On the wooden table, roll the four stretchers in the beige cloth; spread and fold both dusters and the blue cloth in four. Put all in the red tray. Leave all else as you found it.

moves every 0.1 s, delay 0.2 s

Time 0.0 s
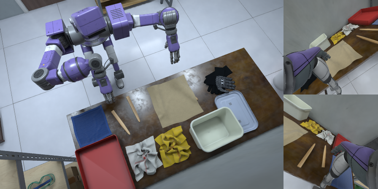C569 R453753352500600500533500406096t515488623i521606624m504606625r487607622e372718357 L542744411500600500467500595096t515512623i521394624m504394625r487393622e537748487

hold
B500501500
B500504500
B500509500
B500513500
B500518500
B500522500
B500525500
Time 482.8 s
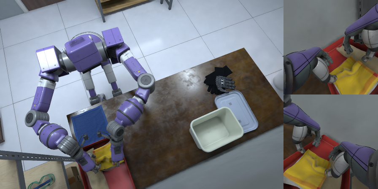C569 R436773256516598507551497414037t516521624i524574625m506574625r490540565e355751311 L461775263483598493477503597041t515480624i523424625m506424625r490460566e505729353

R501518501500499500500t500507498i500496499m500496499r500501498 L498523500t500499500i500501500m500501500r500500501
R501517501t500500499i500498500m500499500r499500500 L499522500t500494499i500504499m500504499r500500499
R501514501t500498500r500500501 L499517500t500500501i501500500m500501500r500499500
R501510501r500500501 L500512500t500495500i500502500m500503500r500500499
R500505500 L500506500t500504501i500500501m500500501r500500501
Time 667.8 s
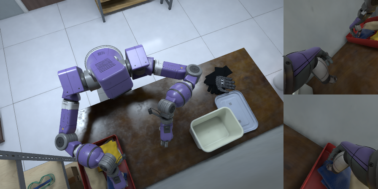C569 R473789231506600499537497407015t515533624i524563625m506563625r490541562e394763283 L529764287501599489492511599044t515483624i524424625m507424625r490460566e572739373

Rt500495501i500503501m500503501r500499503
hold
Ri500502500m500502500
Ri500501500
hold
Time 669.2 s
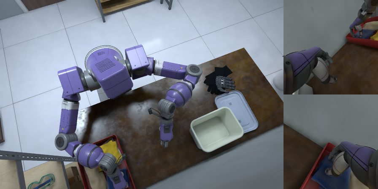C569 R473789231506600499537497407033t515523625i524571626m506571625r490540566e394763283 L529764287501599489492511599044t515483624i524424625m507424625r490460566e572739373

hold
hold
Rt500498500i500502500m500502500
Rt500497500i500503500m500503500
hold
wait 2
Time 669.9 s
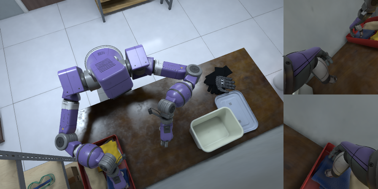C569 R473789231506600499537497407043t514518625i524576626m506576625r490540566e394763283 L529764287501599489492511599044t515483624i524424625m507424625r490460566e572739373

hold
Rt501498500i500502500m500501500
hold
Rm500501500
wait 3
R500503500501501500500
R501506500501501499500
R501508500501502498500
R500508500501502498500
R498508499
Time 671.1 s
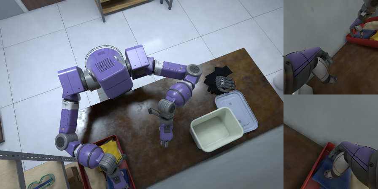C569 R473791231507600500536497407046t515516625i524577626m506577625r490540566e394764283 L529764287501599489492511599044t515483624i524424625m507424625r490460566e572739373

R497506498500501499500
R495504498
R494502498
R494501498
R495499498t499500500m500501501
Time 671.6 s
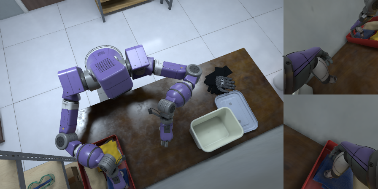C569 R472793231509600500534497406046t516516625i524577626m506577625r490540566e392765284 L529764287501599489492511599044t515483624i524424625m507424625r490460566e572739374

R496497499
R499495500t498500499
R503495501m500501500
R506496502
R507498502t500500501m500500499
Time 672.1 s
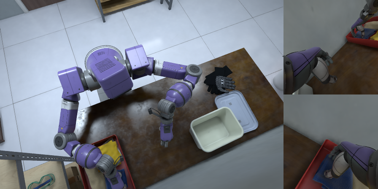C569 R471791230509600501534497406046t515517624i524577626m506578626r490540566e392765284 L529764287501599489492511599044t515483624i524424625m507424625r490460566e572739373

R507499502t501500501
R508499502
R507499502
R504500501
hold
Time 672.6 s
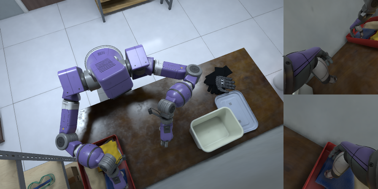C569 R475790232509600501534498406046t515516625i524577626m506578625r490540566e395765283 L529764287501599489492511599044t515483624i524424625m507424625r490460566e572739373

R501500500
hold
Re498495499
Re495489497
Re493484496
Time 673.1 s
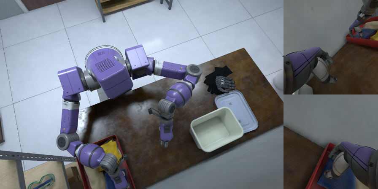C569 R475791232509600501534497406046t515516625i524577626m506578625r490540566e395764283 L529764287501599489492511599044t515483624i524424625m507424625r490460566e572739374

Re493481495
Re494483496
R499500500
hold
hold
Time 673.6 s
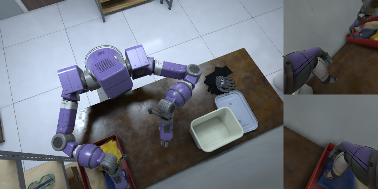C569 R475791232509600500534497406046t515516625i524577626m506578625r490540566e392756281 L529764287501599490492511599044t515483624i524424625m507424625r490460566e572739374

R501502501
R502504501500501500500
R502504501
R502504501500501500500
R501504502
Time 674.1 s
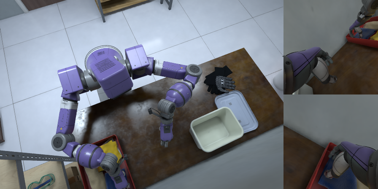C569 R475792232509600500533497406046t515516625i524577626m506578625r490540566e393757281 L529764287501599489492511599044t515483624i524424625m507424625r490460566e572739374

R501505502
R501503501
hold
hold
hold
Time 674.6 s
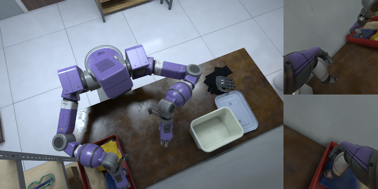C569 R476793233509600500533497406046t515517625i524577626m506578625r490540566e393758282 L529764287501599489492511599044t515483624i524424625m507424625r490460566e572739374

hold
Rt500500499
R500501500
R500502500t500499499
hold
R500502500
R500502500m500500501
Rt500500501i500499500
R500502500t500506500i500496499m500498499r500500499
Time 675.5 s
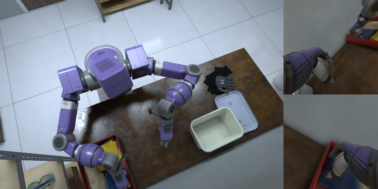C569 R476794233509600500533497406046t515516624i524577626m506577625r490540566e393758282 L529764287501599489492511599044t515483624i524424625m507424625r490460566e572739374

Rt501512499i499493499m500495499r500500497
Rt501515498i499492499m500493499
R500502500t501512498i499494499m500493499r500500497
R500502500t500506500i500496500r500500497
R500502500t500500501m500498500
Rt499497501m500499501r500500497
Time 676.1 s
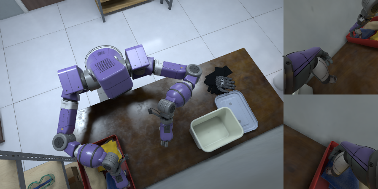C569 R476794233509600500533497406023t516531622i523568624m506570624r490540562e393759282 L529764287501599489492511599044t515483624i524424625m507424625r490460566e572739374

R500502500501501500500m500499501r500501498
hold
R500503500500500500500t500497501r500501501
Rt500495501i500502501m500502501r500500503
R500502500t500492501i501505501m500504501r500499506
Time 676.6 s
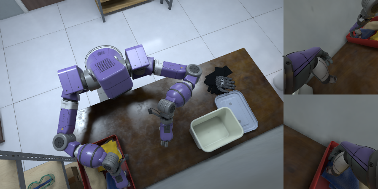C569 R476794233509600501532498405023t515530623i523567625m506568624r490541559e393759282 L529764287501599489492511599044t515483624i524424625m507424625r490460566e572739374

Rr500499506
Rt499492501m500504501
Rt499493501m500504501
Rt500498501i500498500m500500501
Rt500504500i499497499m500499500
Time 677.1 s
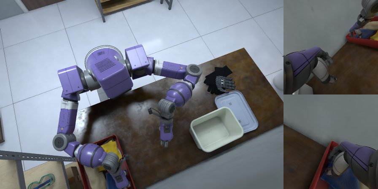C569 R476794232509600500532497405033t515524624i524572626m506571625r490540566e393759282 L529764287501599489492511599044t515483624i524424625m507424625r490460566e572739374

Rt501510498i499495499m500496499r500500497
Rt501515496i499493498m500494498
Rt501513497r500500497
Ri500496499m500496499r500500497
Ri500497500m500497500
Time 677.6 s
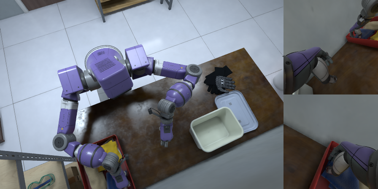C569 R476794233509600501533498405015t516535621i523564624m506566623r490540563e393759282 L529764287501599489492511599044t515483624i524424625m507424625r490460566e572739374

Rt500503500m500497500r500500497
R500502500t500503500i500497500m500497500r500501497
Rt500504499m500496500
Rt500504499i500497500r500501497
Rt500502500i500499500
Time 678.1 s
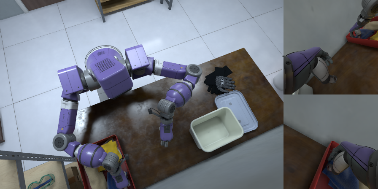C569 R476794232509600500533497405009t516538622i523561624m506564623r490541559e393759282 L529764287501599489492511599044t515483624i524424625m507424625r490460566e572739374

R499503500t500504499i500498499m500496499r500501498
Rt500505499i500497500
Rm500496499r500502499
R500502500t500505499
Rt500506498i499497499m499495499
Ri499497499
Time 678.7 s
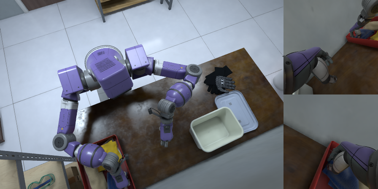C569 R476794232509600500533497405006t516539622i523558624m506562624r490544556e393759282 L529764287501599489492511599044t515483624i524424625m507424625r490460566e572739374

Rt500507498
Ri500497499m500495499
hold
Ri500496499
Rm500495499
R499502500t501507498
R499500500t501508498m500494499
R499497500i499496499
R499494500
R499492500t500509497i499495499m499494498
R499491500m499493498
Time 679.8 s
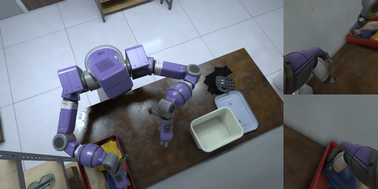C569 R476793232509600501533498405005t516539623i523558625m507561625r490544556e393758282 L529764287501599489492511599044t515483624i524424625m507424625r490460566e572739374

R499490500
R499490500i499495498
R499491500t501511496i499494498
R499491500m500494497
R498490500
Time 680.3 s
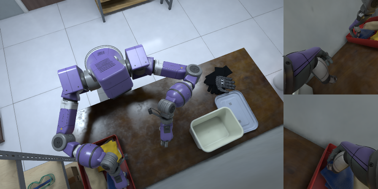C569 R475788233509600501532498405004t516539623i523557625m506560625r490544556e393756281 L529764287501599489492511599044t515483624i524424625m507424625r490460566e572739374

R498490500
R498492500
R499494500
hold
R500499499
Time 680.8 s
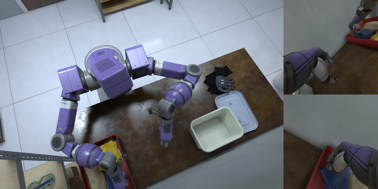C569 R475784233509600501532498405004t516539623i523557625m506559625r490544556e393754281 L529764287501599489492511599044t515483624i524424625m507424625r490460566e572739374

hold
hold
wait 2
R499498500
R498496500
R496494499
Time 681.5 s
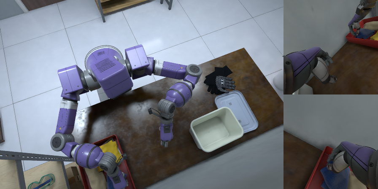C569 R474783232509600501533498405004t516539623i523557625m506559625r490544556e393754281 L529764287501599489492511599044t515483624i524424625m507424625r490460566e572739374

R494494499
R493495498
R493496498
R493497498
R493498498
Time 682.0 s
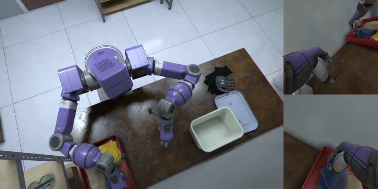C569 R472781232509600501532498405004t516539623i523557625m506559625r490544556e391753281 L529764287501599489492511599044t515483624i524424625m507424625r490460566e572739374

R493499498
R492499498
R491499498
R491499497
R494500498
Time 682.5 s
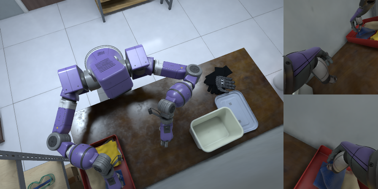C569 R467780230509600500532498405004t516539623i523557625m506559625r490544556e387753281 L529764287501599489492511599044t515483624i524424625m507424625r490460566e572739374

R495500498
hold
hold
hold
hold
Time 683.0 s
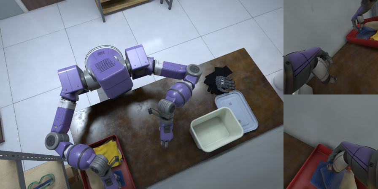C569 R465780230509600501533498405004t516539623i523557625m506559625r490544556e386753282 L529764287501599489492511599044t515483624i524424625m507424625r490460566e572739374

R501497500
R501493500
R501489501e501492498
R502488501e501491498
R502487501
R503487501
R504487501
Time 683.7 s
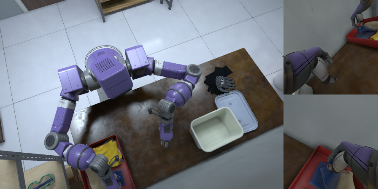C569 R466775230509600500532498405004t516539623i523557625m506559625r490544556e387750281 L529764287501599489492511599044t515483624i524424625m507424625r490460566e572739374

R505488501
R506488502
R507488502
R507488502
R508488503
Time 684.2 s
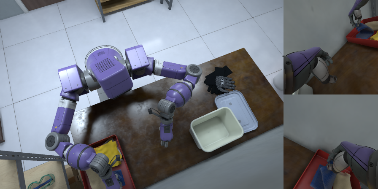C569 R468769231509600501533498405004t516539623i523557625m506559625r490544556e390747280 L529764287501599489492511599044t515483624i524424625m507424625r490460566e572739374

R508488503
R508489503
R508490503
R508489503
R508489502
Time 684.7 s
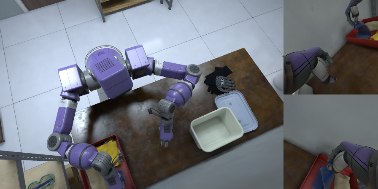C569 R472763232509600501533498405004t516539623i523557625m506559625r490544556e394744279 L529764287501599489492511599044t515483624i524424625m507424625r490460566e572739373

R508489503
R508490503
R508490503
R507492502
R505494501
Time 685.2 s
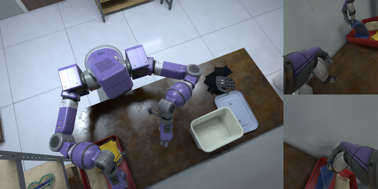C569 R477757234509600501533498405004t516539623i523557625m506559625r490544556e399740278 L529764287501599489492511599044t515483624i524424625m507424625r490460566e572739373

hold
R501499501
hold
R500500500
hold
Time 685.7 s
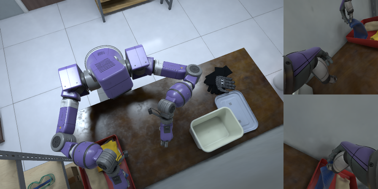C569 R478755234509600501533498405004t516539623i523557625m506559625r490544556e400739278 L529764287501599489492511599044t515483624i524424625m507424625r490460566e572739374

hold
R501498500
R502495501
R503491501
R503490501
R503489501
R503490501e503491500
R503491501
